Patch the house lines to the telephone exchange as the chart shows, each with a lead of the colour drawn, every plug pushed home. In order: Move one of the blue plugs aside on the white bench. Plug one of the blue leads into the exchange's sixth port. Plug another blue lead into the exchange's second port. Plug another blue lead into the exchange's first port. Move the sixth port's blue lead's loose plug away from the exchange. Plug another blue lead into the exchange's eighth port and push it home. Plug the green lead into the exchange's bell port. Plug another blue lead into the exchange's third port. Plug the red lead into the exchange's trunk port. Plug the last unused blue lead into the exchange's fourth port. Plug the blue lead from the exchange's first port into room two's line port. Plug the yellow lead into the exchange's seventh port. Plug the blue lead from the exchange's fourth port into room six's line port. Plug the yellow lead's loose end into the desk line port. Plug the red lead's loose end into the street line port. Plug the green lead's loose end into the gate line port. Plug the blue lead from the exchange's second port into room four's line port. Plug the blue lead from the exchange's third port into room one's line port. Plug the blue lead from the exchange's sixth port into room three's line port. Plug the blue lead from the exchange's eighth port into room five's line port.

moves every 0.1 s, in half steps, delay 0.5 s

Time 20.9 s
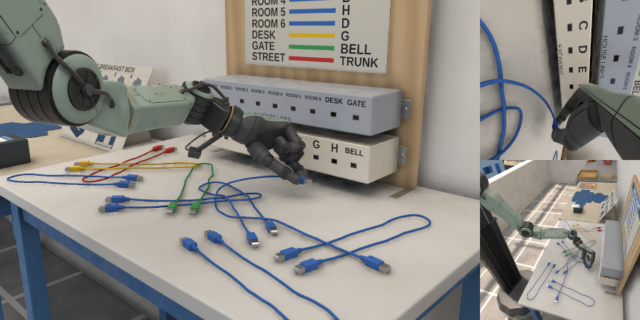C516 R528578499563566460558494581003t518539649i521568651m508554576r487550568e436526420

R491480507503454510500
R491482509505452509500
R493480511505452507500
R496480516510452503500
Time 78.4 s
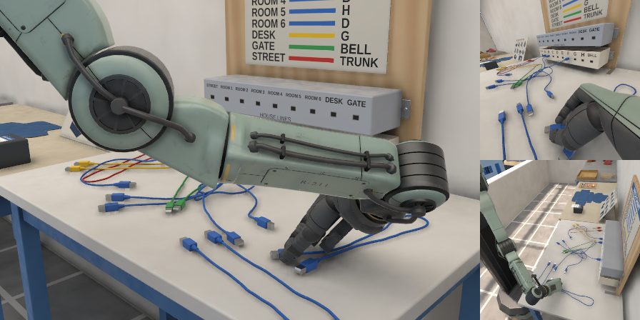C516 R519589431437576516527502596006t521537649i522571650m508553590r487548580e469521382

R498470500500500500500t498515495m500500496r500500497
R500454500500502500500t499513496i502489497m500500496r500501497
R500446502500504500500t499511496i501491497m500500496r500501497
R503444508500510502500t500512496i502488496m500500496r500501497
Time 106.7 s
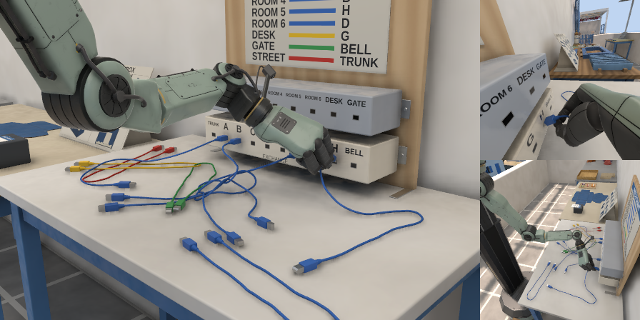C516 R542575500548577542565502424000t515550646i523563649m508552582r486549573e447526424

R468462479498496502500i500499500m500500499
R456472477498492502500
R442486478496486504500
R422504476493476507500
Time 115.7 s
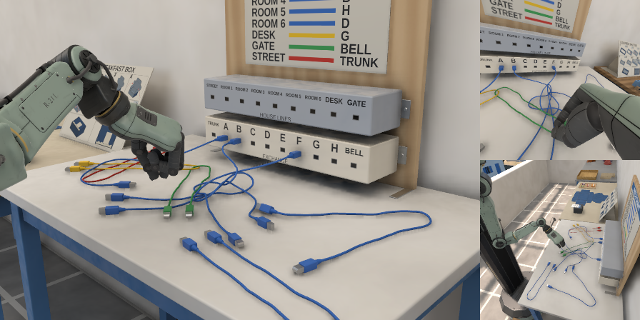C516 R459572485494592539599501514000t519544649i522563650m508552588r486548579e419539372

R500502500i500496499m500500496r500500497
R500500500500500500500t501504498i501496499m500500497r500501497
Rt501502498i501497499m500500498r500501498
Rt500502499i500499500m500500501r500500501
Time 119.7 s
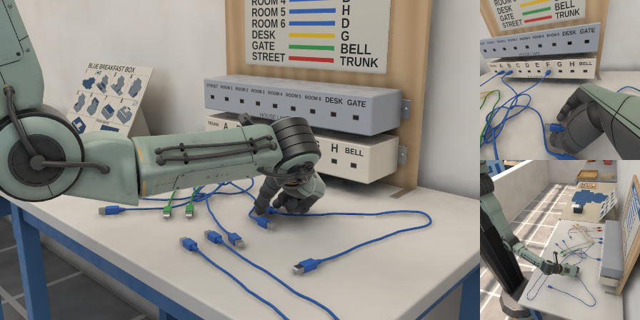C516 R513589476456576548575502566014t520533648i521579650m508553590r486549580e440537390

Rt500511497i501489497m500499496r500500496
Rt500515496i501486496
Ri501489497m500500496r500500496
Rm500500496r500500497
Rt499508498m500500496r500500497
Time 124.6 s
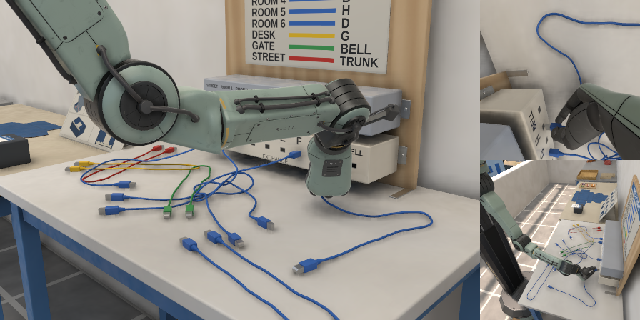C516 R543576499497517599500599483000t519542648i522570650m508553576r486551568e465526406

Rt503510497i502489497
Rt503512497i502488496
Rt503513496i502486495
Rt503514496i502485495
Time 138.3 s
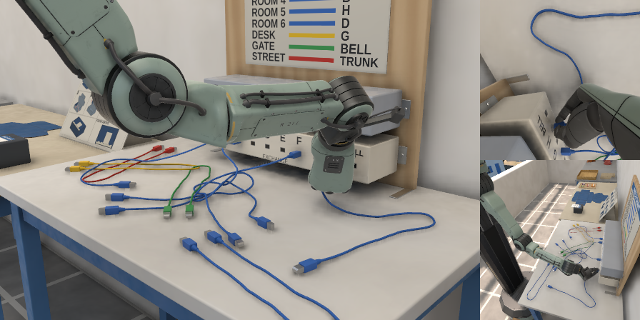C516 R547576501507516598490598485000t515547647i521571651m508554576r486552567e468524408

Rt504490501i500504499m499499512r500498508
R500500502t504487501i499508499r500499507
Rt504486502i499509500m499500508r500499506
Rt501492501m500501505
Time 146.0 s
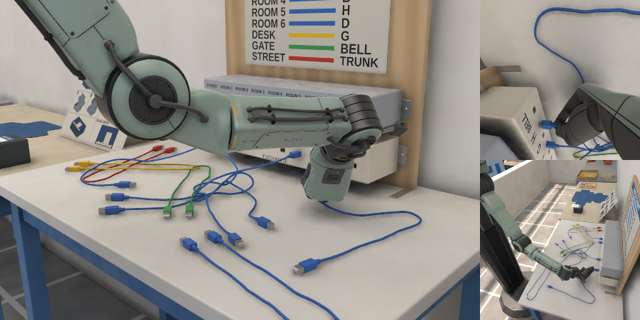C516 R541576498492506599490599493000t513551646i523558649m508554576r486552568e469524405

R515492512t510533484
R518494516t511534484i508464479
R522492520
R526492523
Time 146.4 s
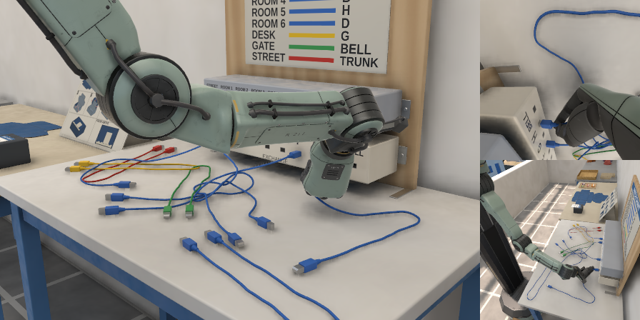C516 R540575498491509599487599490000t513551646i523559649m508554576r486552568e469524406

R528492525t511534483
R528492525500502496500i508463478
R524496521505502492500
R519502514514502485500
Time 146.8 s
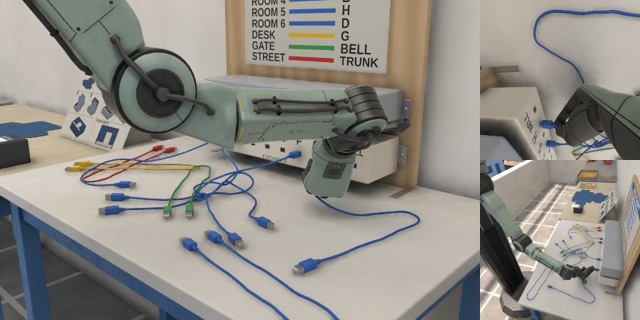C516 R541575498491510599485598489000t513552646i523559649m508554576r486552568e472522407

R517504512514502483500
R517500512
hold
R513494509502502498500
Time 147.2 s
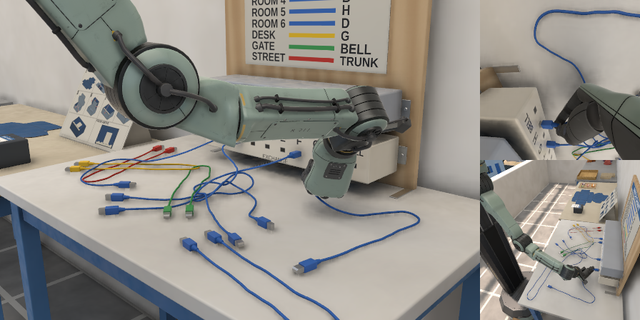C516 R541576498490510599486598489000t513552646i523559649m508554576r486552568e472522407

hold
hold
hold
hold
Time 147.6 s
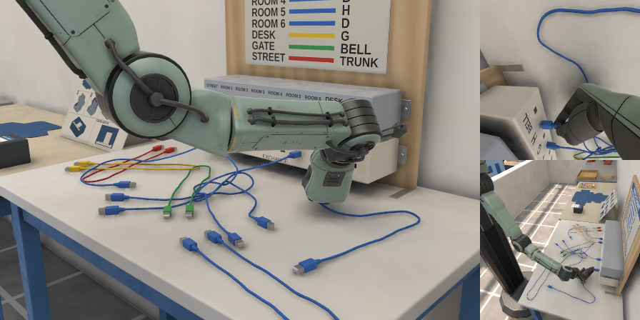C516 R542577498491504600493600495000t512552646i523558649m508554576r486552568e470524406

hold
hold
hold
hold
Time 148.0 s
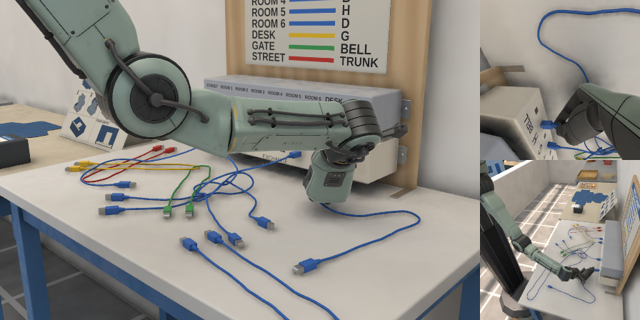C516 R542577498492504600493600496000t512552646i523558649m508554576r486552568e470524405

R512496499t511530485i507467481m500500501r500499500
R509498495500500500500t510513494i503486493m500499505r500498504
R507500495t508491501i499509500m500500507r500497508
Rt507482503i497521502m500498510r500499507
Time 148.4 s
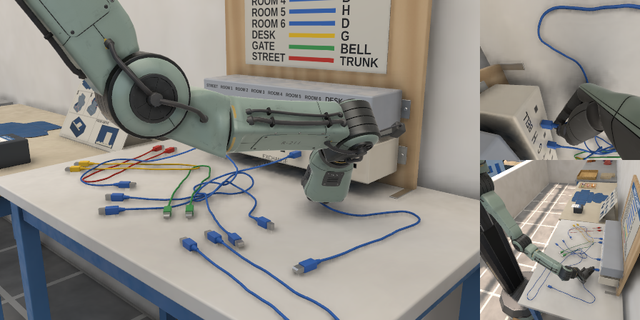C516 R541577499491504600493600496000t512553646i523558649m508554576r486552568e469524406

R509500493t507481503i497519501m500499511r500499507
R505500494t506484502i497512501m500500508r500499505
R502500496t502494501m500501503r500499504
R506496497500502500500t499501500
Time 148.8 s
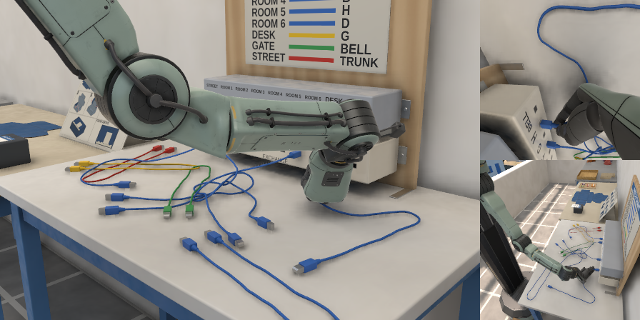C516 R540577499490504599493600495000t513552646i525559649m508553579r487550570e469524405

Rm500500499
hold
hold
R502500498
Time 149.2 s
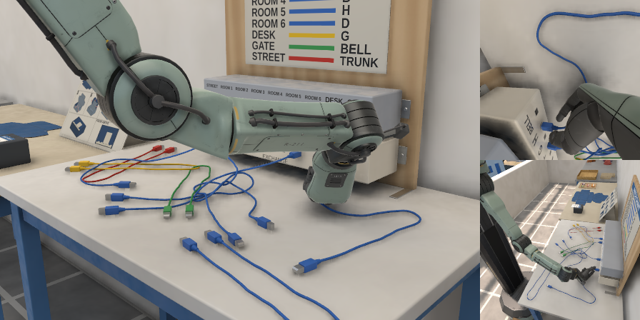C516 R542577498491504600493600496014t521532649i521578650m508552591r487548579e469524405

hold
hold
hold
Rt500502500i501497500
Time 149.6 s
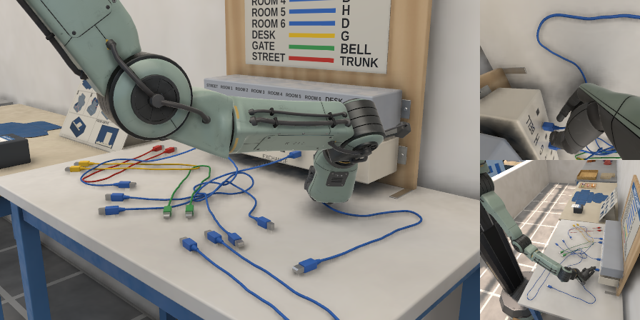C516 R543576497492504600493600496012t520534649i520578650m508552590r487548580e470524405

Rt500505500i501494500
Ri501494500
Rt500505500i501494500
Rt500505500i501494500
Ri500494500
Rt500505500i500494500
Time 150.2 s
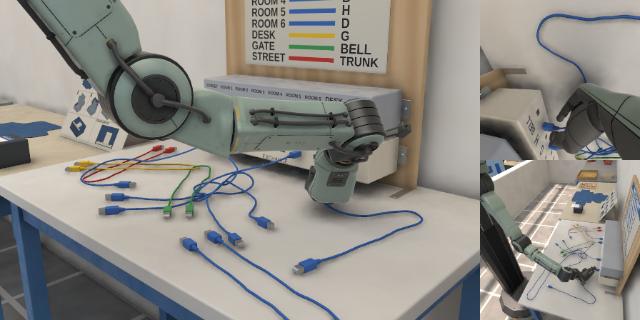C516 R543576497492504600493600496011t520534649i521578650m508552590r487548580e470524405

Rt499500500i501494500
Ri501495499
Rt502516495i503483494m500500498r500500498
Rt502519495i503483494m500500496r500500497
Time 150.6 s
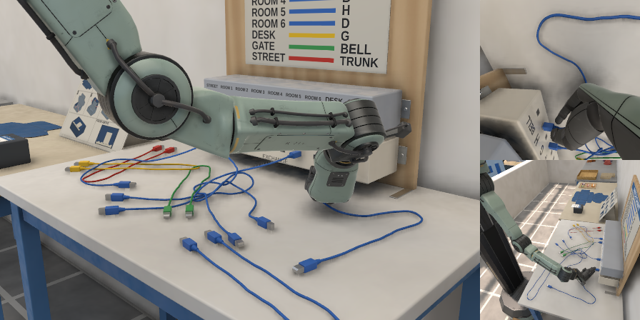C516 R543576497492504600493600496001t520541649i522570651m508552590r487548580e470524405

Rt501515497i501490497r500500496
Rt500512497i500494498m500500497
Rt501512497i500493498m500500499
R500498504
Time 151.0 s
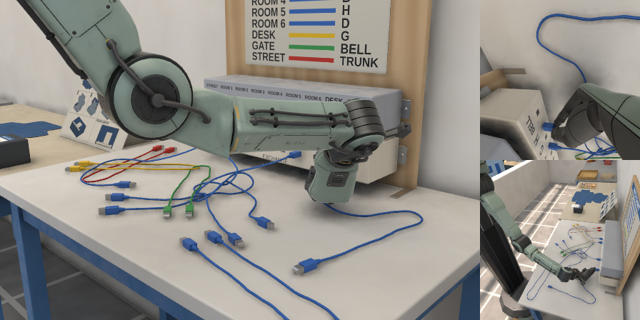C516 R543577497492504600493600496000t519541649i523563650m508552590r487548580e470524405

R500496504498500502500
R500496504496500504500
R500496504496500504500i501496499r500500501
R500494504498500504500t502511497i501494498r500501500
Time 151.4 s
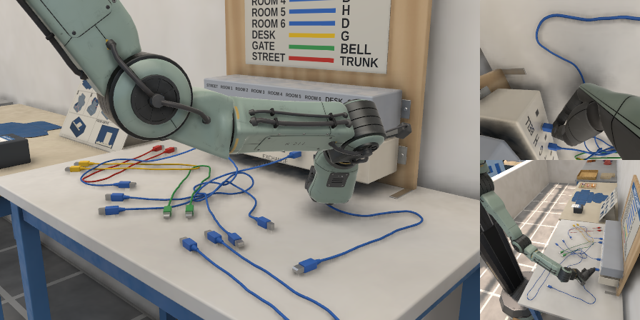C516 R543576497492504600493600496000t519546649i523557649m508552586r487548576e470524405

R500494504498500504500t502509498i501496499
R500494504498500504500t502506498i500498499m500500501r500500501
R500494504498500504500t502505499
R500494504496498502500t502504499i500501500m500500502
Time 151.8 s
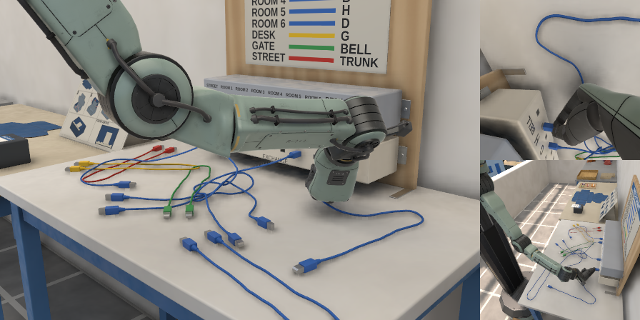C516 R543576497492506600491599494000t518546649i523560650m508552585r487548576e470524405

R500492504496498502500t502506499i500499500r500500501
R501492506498500504500t502504499i500502501m500500502r500500501
R505494511t502503499i500502500r500500502
R509496513t501504499i500499500r500500501
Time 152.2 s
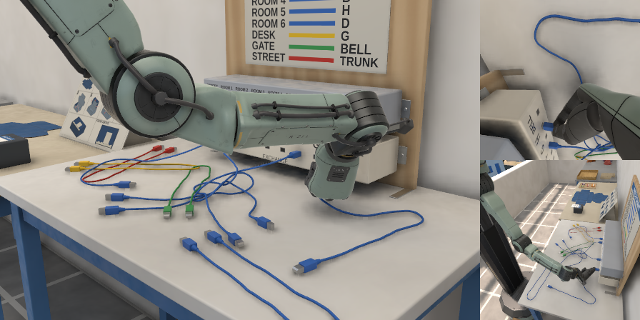C516 R543575497492507599489599492000t518547649i523560650m508552585r487549576e471523405

R512496517
R514496520t502506498i501494498m500500498r500500498
R516496524m500500497r500500497
R514498522m500500496r500500496
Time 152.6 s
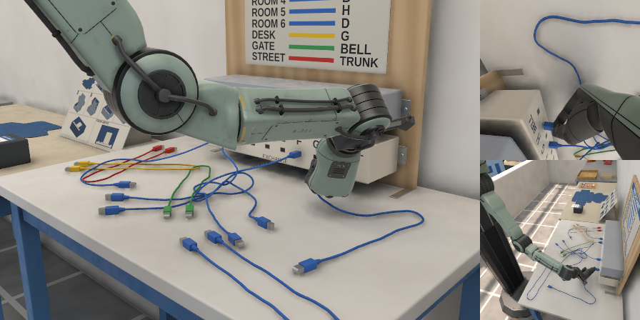C516 R543574497492510599486598489000t518547649i523562650m508552588r487549578e472522406

Rt503514496i503484494r500501497
R504500517507502493500t504524491i505474489m500500497r500501498
R497510510514502485500t504524491i505473488m500500497r500501498
R495510508514500485500t504524490i505473487
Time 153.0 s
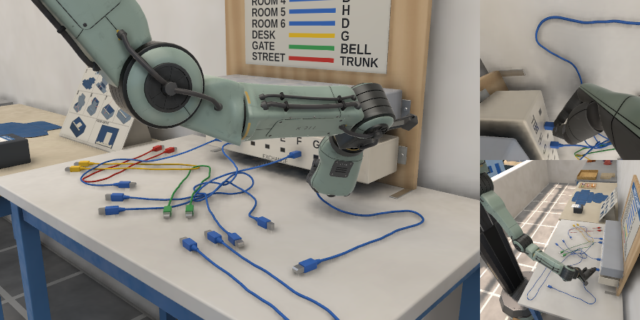C516 R544574498491510599486598489000t518548649i522563651m508552588r487549578e474521407

Rt504523491i504477490m500501498r500500498
Rt504518494i503483493
Rt504513496i502488495m500500501r500499500
Rt503509497i501492497r500500501
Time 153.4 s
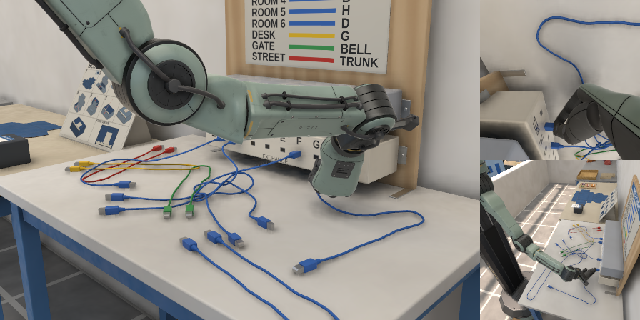C516 R545575497492509599487599490000t518549648i522562650m508552584r487549574e474521407

R502500504t503506498i501496499m500499502r500500502
R504500498t503496499i499507500m500500504r500500504
R504502496t502487500i497520502m500500507r500499506
Rt502486500i498519500r500499506
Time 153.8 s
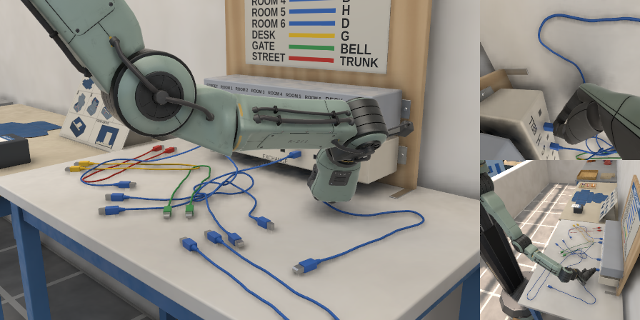C516 R544576497492504600493600496000t517547649i523559649m508553581r487550572e471523405

R502500498i498515500m500500504
R500498496i499505499
R502498484
R503496468
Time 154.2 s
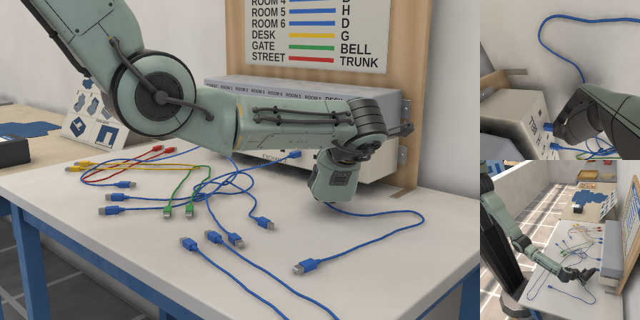C516 R544576497492504600493600496000t518545648i523562650m508552584r487549575e471523405

R496490457
R487484454
R478476458500500500500
R471472465
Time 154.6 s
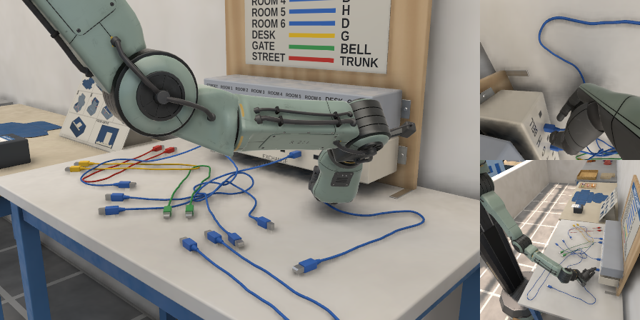C516 R545576496492504600493600496014t520533649i520580650m508552590r487548580e471523404

R471466471
R470460475
R466456482490488497500
R457456490477474492500
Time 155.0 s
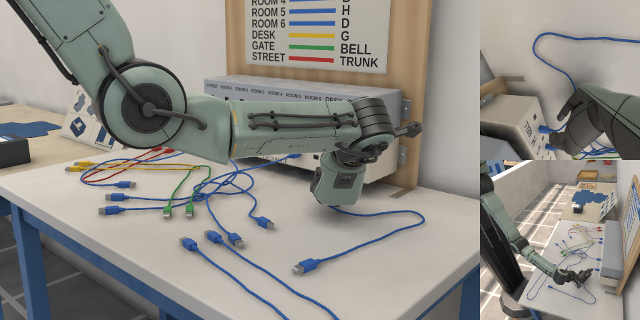C516 R544574488492504600493600495015t520532649i520580650m508552590r487548580e467526400

R444466494468462483500
R434484497460454478500
R428496501458452474500
R423500502459452468500
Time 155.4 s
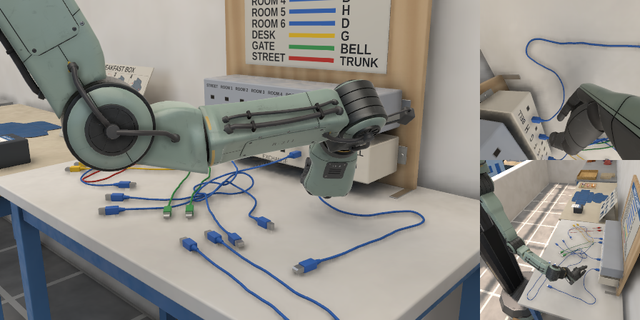C516 R537566480492506599494600494015t520532649i520580650m508552590r487548580e458532395

R420504500462454464500
R418504500466454460500
R413508501470454457500
R411510501475456453500
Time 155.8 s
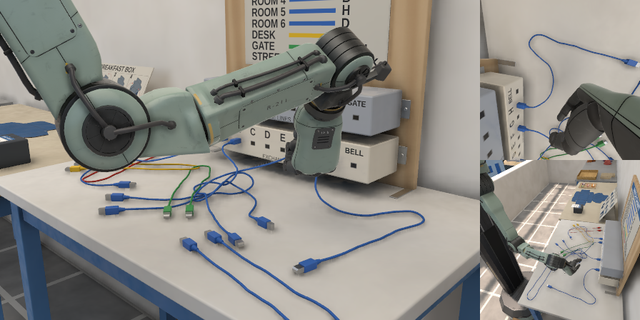C516 R525561478471530591510595472015t520532649i520580650m508552590r487548580e458531398

R410512499481458452500
R410514497487460452500
R414516495491464453500
R418520494497466453500
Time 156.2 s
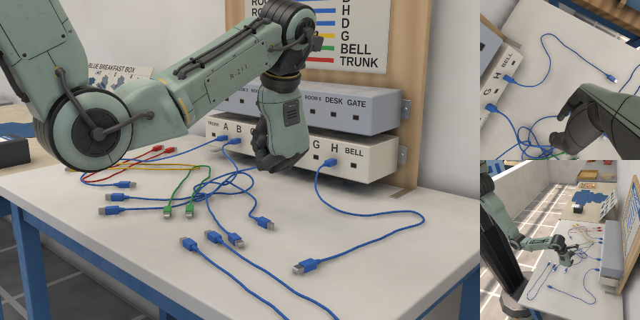C516 R505563476457567561552573456015t520532649i520580650m508552590r487548580e445535401

R420524494501468456500
R422532492504470458500
R428540493508472463500
R446544492509480473500
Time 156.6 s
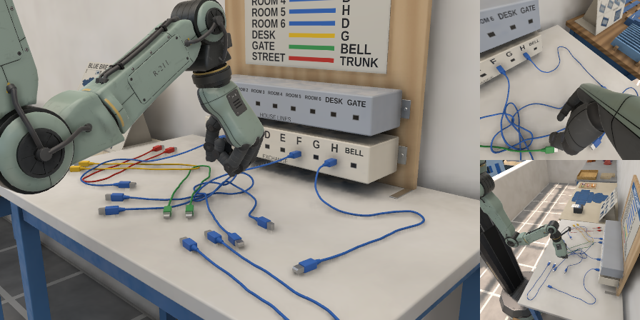C516 R488566474469586541583546467015t520532649i520580650m508552590r487548580e431538394

R468544497507488487500
R488532501504494496500
R496514500
hold
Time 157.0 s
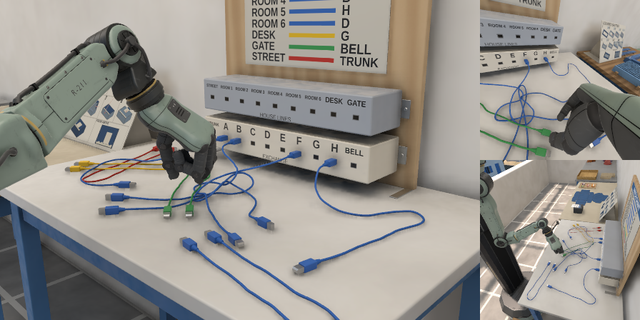C516 R472572472491593535599513489015t520532649i520580650m508552590r487548580e418539373

hold
R499506510500504500500
R500516520500506500500
R500522524500506500500
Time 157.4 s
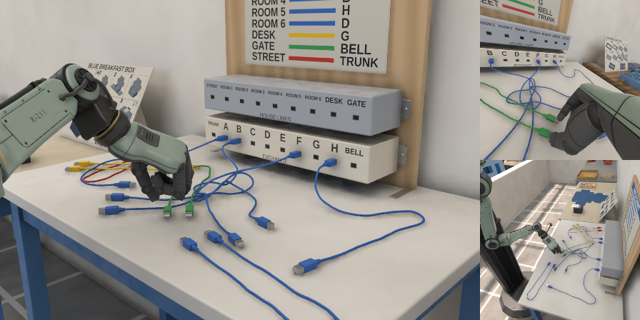C516 R465580471500592539600499500015t520532649i520580650m508552590r487548580e417538361

R498524522500506500500
R498522516500504500500
R499522506500502500500
R500522502
